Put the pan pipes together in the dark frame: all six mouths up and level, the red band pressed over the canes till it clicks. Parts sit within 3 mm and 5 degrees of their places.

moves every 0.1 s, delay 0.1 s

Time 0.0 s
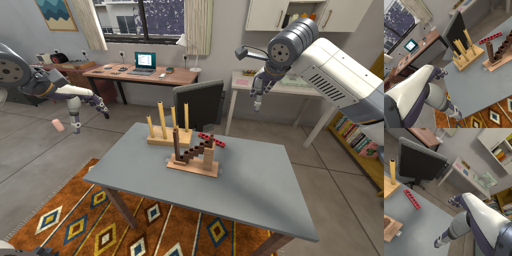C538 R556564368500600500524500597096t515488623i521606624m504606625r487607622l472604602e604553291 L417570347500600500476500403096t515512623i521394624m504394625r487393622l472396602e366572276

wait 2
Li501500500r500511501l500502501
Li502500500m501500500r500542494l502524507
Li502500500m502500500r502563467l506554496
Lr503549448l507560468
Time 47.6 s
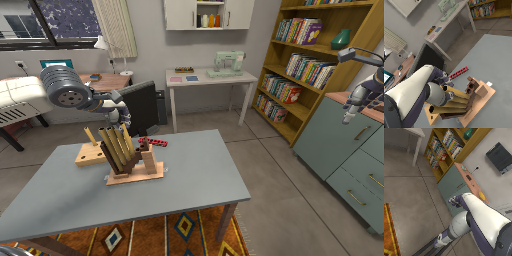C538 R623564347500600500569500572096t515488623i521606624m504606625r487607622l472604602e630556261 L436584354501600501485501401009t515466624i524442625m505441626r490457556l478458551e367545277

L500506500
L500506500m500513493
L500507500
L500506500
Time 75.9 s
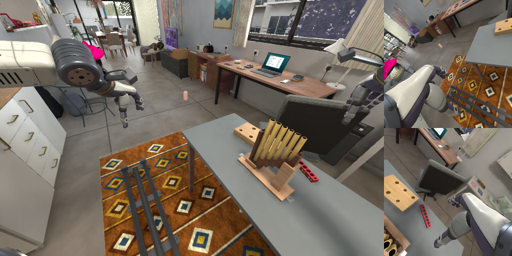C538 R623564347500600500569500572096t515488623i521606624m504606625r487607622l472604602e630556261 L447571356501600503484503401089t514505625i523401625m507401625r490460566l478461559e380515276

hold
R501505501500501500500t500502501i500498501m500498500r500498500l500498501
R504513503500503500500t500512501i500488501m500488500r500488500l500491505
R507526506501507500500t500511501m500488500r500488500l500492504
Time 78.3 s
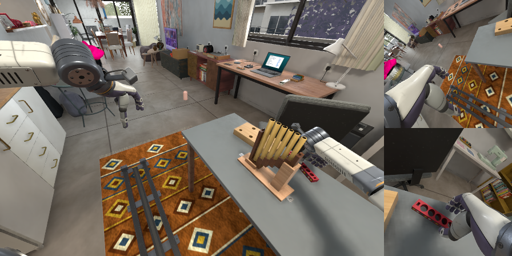C538 R639643363499600506598500519050t515514624i521579625m504580625r488581622l473582609e619587271 L447572356500600503484503401089t514505625i523401625m507401625r490460566l478461559e380515276

R501508501
R501516501t500505500i500495500m500495500r500495500l500495500
R501520501t500504500i500495500m500495500r500495500l500495500
R500518500t500503500i500495500m500495500r500495500l500495500
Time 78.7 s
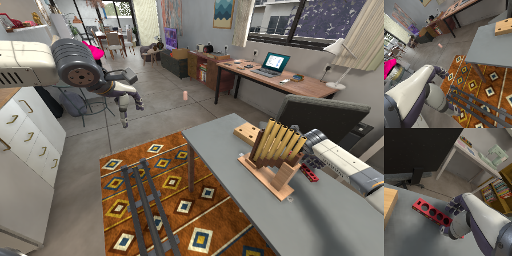C538 R640648363499600506598500519038t515520624i521573625m504573625r488574622l473576609e617589272 L447572356500600503484503401089t514505625i523401625m507401625r490460566l478461559e380515276

R499513500t500503500i500495500m500495500r500495500l500495500
R500506500t500503500i500495500m500495500r500495500l500495500
R500502500t500504500i500495500m500495500r500495500l500495500
Rt500504500i500495500m500495500r500495500l500495500
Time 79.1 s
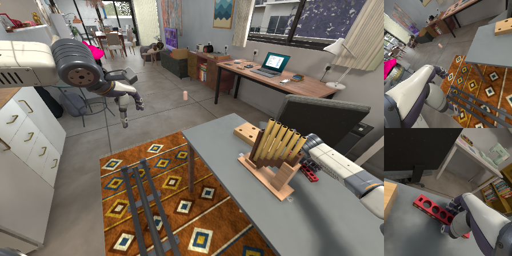C538 R640652363499600506598500519029t515523624i521567626m504567625r488568622l472569609e617590272 L447571356500600503484503401089t514505625i523401625m507401625r490460566l478461559e380515276

Rt500499500i500499500m500495500r500495500l500495500
Rt500508499i500495499m500498499r500494500l500495500
Rt502525493i499488496m500495497
Rt504539485i499481493m500492496r500494498
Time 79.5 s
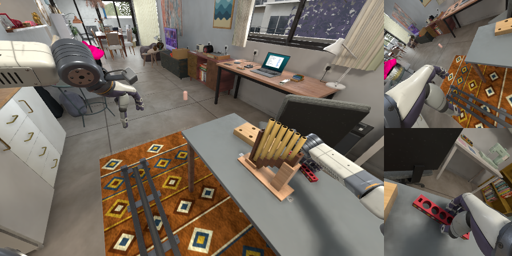C538 R640652363499600506598500519027t516523625i521565626m504565625r487563622l472563609e617590272 L447571356500600503484503401089t514505625i523401625m507401625r490460566l478461559e380515276

Rt504541482i499479492m500490496r501493497
Rt503541482i500476491m501488496l500498500
hold
Rt502540482
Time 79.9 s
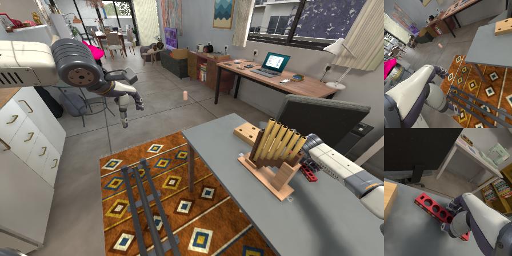C538 R640652363499600506598500519024t517526624i522566626m504564625r488562622l472561609e617590272 L447571356500600503484503401089t514505625i523401625m507401625r490460566l478461559e380515276

R500497500r500494498
R500492500
R500482501
R499471500500498500500
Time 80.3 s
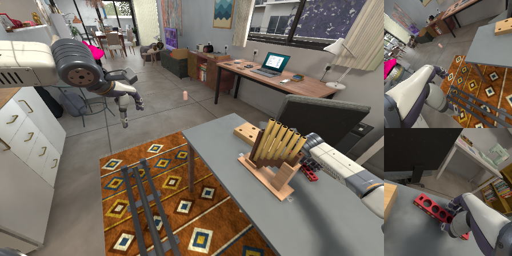C538 R640650363499600506598500519024t517525624i523565626m505564625r487562622l472561609e617590272 L447572356500600503484503401089t514505625i523401625m507401625r490460566l478461559e380515276

R498459500500496500500e512481494
R497450499500495500500
R495444499500495500500
R492442498500495500500
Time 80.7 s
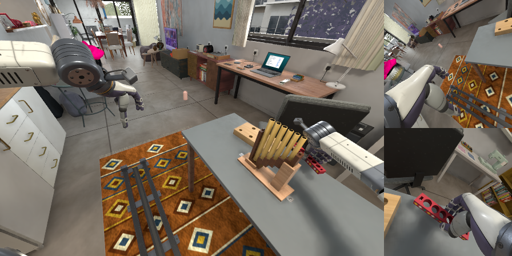C538 R639633363499600507597500524024t517526624i523565626m505564625r487562622l472561609e621584270 L447571356500600503484503401089t514505625i523401625m507401625r490460566l478461559e380515276

R490441498500494500500
R490442498500494501500t501540482
R490442498500494501500e505475500
R490442498500495500500e503474502
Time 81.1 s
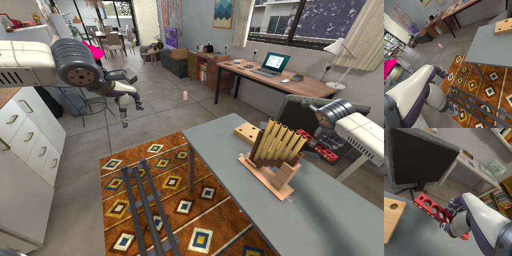C538 R635610362498600507595500532024t517525624i523565626m505564625r487562622l472561609e624576269 L447571356501600503484503401089t514505625i523401625m507401625r490460566l478461559e380515276

R487443497500495500500e501477503
R481445497500494500500e499477505
R474449495500494500500
R466455493500494500500
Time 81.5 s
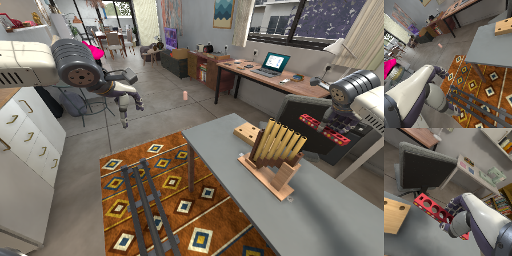C538 R629588361497600507592500539024t517525624i523565626m505564625r487562622l472561609e625566270 L447572356500600503484503401089t514505625i523401625m507401625r490460566l478461559e380515276

R457466491499494500500
R449476490499494500500
R445488489500495500500e493496510
R444498488500495501500t500540482r501493498e495490505
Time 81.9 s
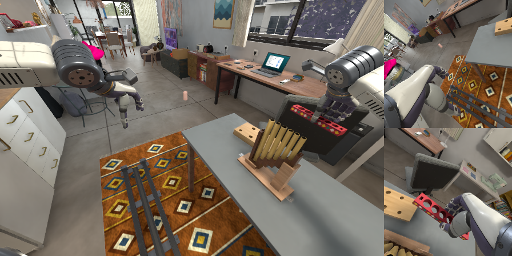C538 R611575357497600506589499546024t517525624i523565626m505564625r487562622l472561609e623561273 L447572356500600503484503401089t514505625i523401625m507401625r490460566l478461559e380515277

R447504489500495501500e497485503
R454507490499495501500e497480502
R466506492e497483502
R477504495500498500500e497487502
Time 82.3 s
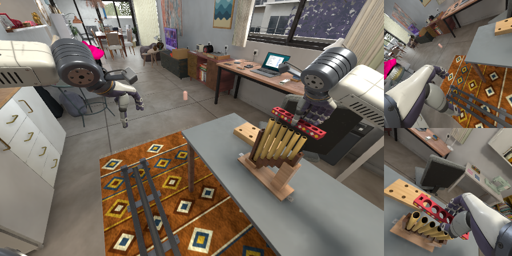C538 R591576353497600506585500552024t517525624i523565626m505564625r488563622l472561609e621555275 L447571356500600503484503401089t514505625i523401625m507401625r490460566l478461559e380515276

R487502497e498495502
R495502499e499498501
R499500500499499501500
hold
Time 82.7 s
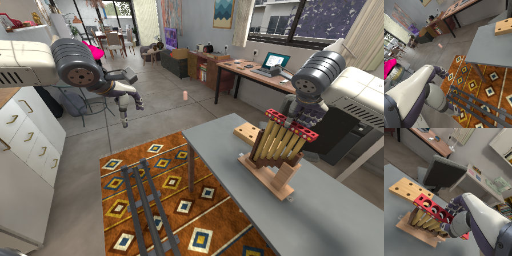C538 R587577352497600506585499553024t517525624i523565626m505564625r488563622l472561609e620553275 L447572356500600503484503401089t514505625i523401625m507401625r490460566l478461559e380515276

hold
hold
R501502500500498500500t500540482r501492497l501500500
R502503500499497500500e503497496
R502505499e502493496
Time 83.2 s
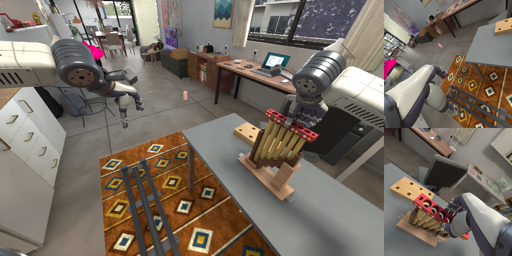C538 R587578352496600506583500555024t516525624i523565626m505564625r488563622l473561609e621552275 L447572356501600503484503401089t514505625i523401625m507401625r490460566l478461559e380515276

R501505499499499500500e502493496
R500506499
R500505500
R500506500
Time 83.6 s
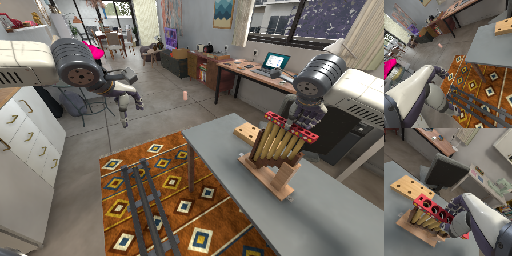C538 R587579351496600504583501556024t516525624i523565626m505564625r488563622l473561609e621550274 L447571356500600503484503401089t514505625i523401625m507401625r490460566l478461559e380515276

R500506500
R500506500
R499506500
R499506500
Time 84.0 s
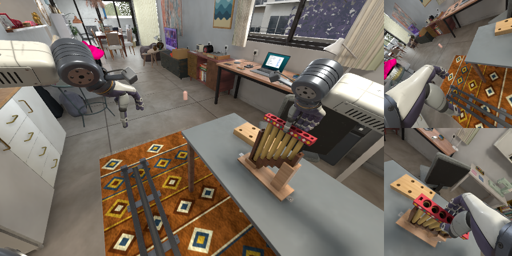C538 R587582351496600504583501556024t516525624i523565626m505564625r488563622l473561609e622552273 L447571356500600503484503401089t514505625i523401625m507401625r490460566l478461559e380515276

R500506500
R500505500
R500506500
R500506500
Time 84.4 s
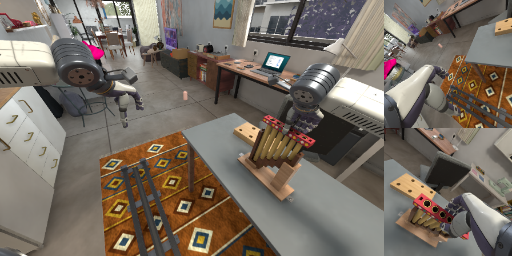C538 R587584351496600504583501556024t516525624i523565626m505564625r488563622l473561609e622553273 L447571356500600503484503401089t514505625i523401625m507401625r490460566l478461559e380515276

R500506500
R500506500
R500506500
R500506500
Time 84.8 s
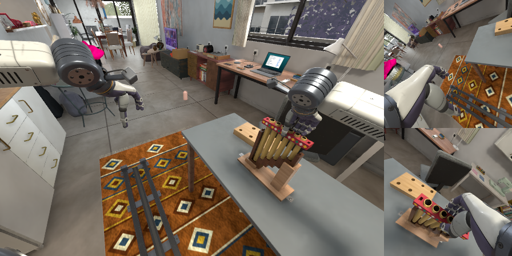C538 R587587351496600504583501556024t516525624i523565626m505564625r488563622l473561609e622554273 L447571356500600503484503401089t514505625i523401625m507401625r490460566l478461559e380515276

R500505500
R500505500
R500506500
R500506500
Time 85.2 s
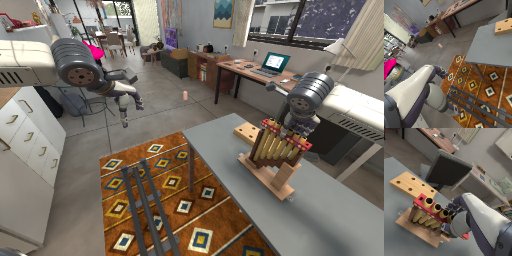C538 R587589352496600504583501556024t516525624i523565626m505564625r488563622l473561609e622555273 L447571356500600503484503401089t514505625i523401625m507401625r490460566l478461559e380515276

R500506500
R500506500
R500506500
R500504500l501499500
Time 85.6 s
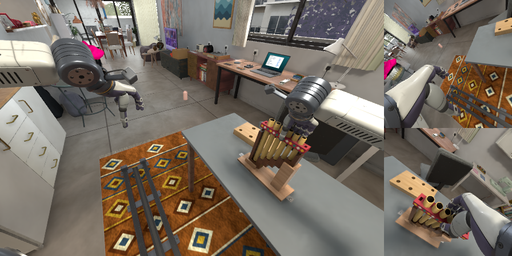C538 R587591352496600504583501556024t516525624i523565626m505564625r488563622l473561609e622556273 L447571356500600503484503401089t514505625i523401625m507401625r490460566l478461559e380515276

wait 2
Rl501498499
R500500500
hold
Rl499500500
hold
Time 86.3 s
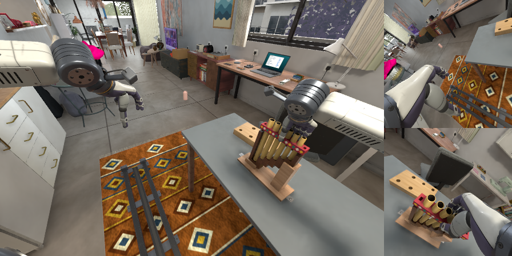C538 R587593352496600504583501556024t516525624i523565626m505564625r488563622l474560609e622557273 L447571356500600503484503401089t514505625i523401625m507401625r490460566l478461559e380515276

hold
R501501500
R501503500
R500505500
R500505500
R500505500
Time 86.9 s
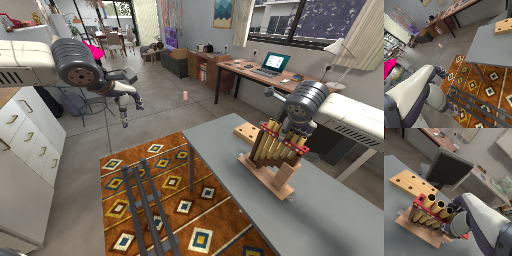C538 R587594352496600504583501556024t516525624i523565626m505564625r488563622l473560609e623557273 L447571356500600503484503401089t514505625i523401625m507401625r490460566l478461559e380515276

R500505500
R500505500
R500505500e500499500
R500504500e500498500
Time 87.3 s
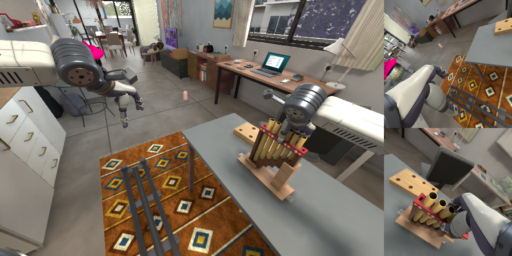C538 R587596352496600504583501556024t516525624i523565626m505564625r488563622l473560609e623558273 L447571356500600503484503401089t514505625i523401625m507401625r490460566l478461559e380515276

hold
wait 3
R500505500
R500507500
R500510499
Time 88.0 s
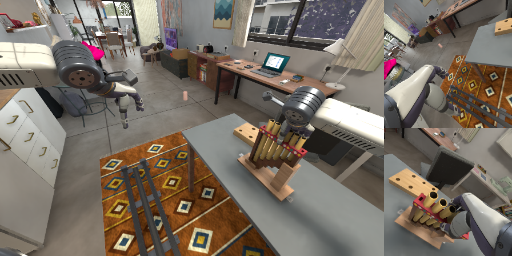C538 R587597352496600505583501556024t516525624i523565625m505564625r488563622l473560609e623559273 L447572356501600503484503401089t514505625i523401625m507401625r490460566l478461559e380515277

R500513500
R500515500
R500516500t504541481r500494498l499499500
R500516500
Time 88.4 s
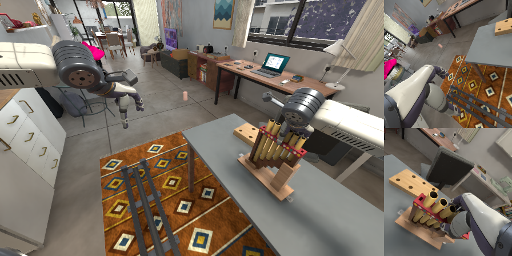C538 R588597353496600506583500556024t517525624i523565625m505564625r488563622l473560609e623559273 L448572356501600503484503401089t514505625i523401625m507401625r490460566l478461559e380515277

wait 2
R500511500
R500507500
R500502500
R500498500
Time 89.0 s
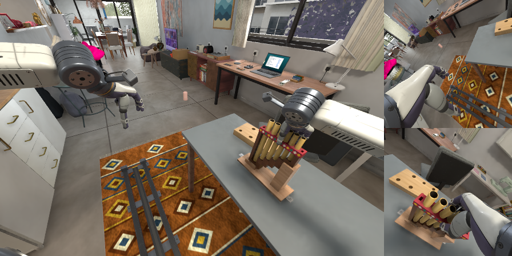C538 R588597352496600505582500557024t517525624i523565625m505564625r488563622l473560609e623559273 L447572356501600503484503401089t514505625i523401625m507401625r490460566l478461559e380515277

R500498500
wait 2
Rt502531489i498482494m500491496r500495498l500499500
Rt500511498i499494499m500497499r500498499
Rt500499500i500501500m500501500r500501500l500501500
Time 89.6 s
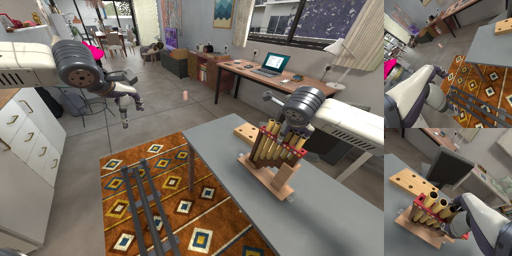C538 R587597352496600504583501556024t517525624i523565626m505564625r488563622l473560609e623559273 L447572356500600503484503401089t514505625i523401625m507401625r490460566l478461559e380515276

Rt500497500i501503500m500503500r500503500l500503500
R500500499t500496499i501505500m500505500r500505500l500506500
R500499499t499486499i500516499m500516499r500516500l498520501
R500494500t499477499i499526499m500521500r500523500l499529499
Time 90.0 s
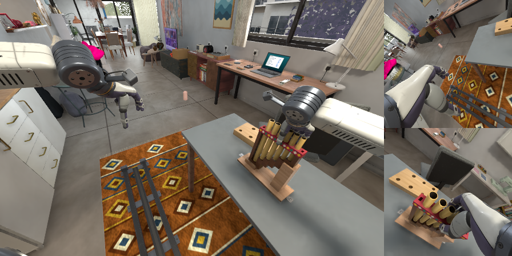C538 R587597352496600504583501556031t517522624i523569626m505568626r488566622l473563609e623559273 L447572356500600503484503401089t514505625i523401625m507401625r490460566l478461559e380515277

R500486500t499476500i498525499m500525500r500527499l499526497
R500472500i498515500m499518500r500518500l501515496
R499460499i499506500r500511499l501507497e497479501
R499451496t499499500l500504498e496473501
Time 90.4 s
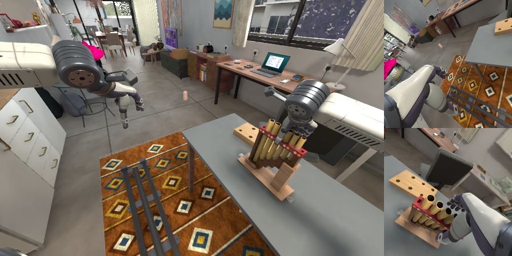C538 R587591352496600504583501556085t516496624i521597625m504595626r488595622l472594607e622557273 L447572356500600503484503401089t514505625i523401625m507401625r490460566l478461559e380515276

R497450490l500502499e497465496
R494457476m500501500e502459485
R491468462e506458475
R489476455e508461469
